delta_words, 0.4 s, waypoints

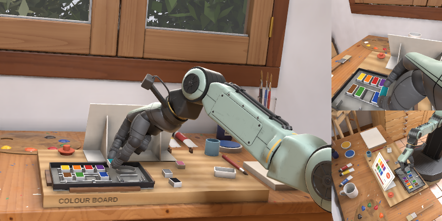R -82 318 1019, -51 84 -16, -30 0 95, 13, tips 20 34 149, 21 77 150, 8 54 76, -14 52 67. Base. Camera 397, 2 20 98, 100 -9 0

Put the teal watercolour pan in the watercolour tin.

R left 40 down 12 near 16 tipaway 0 close 13t502513496i502487497m500500500r500499500 B500500500
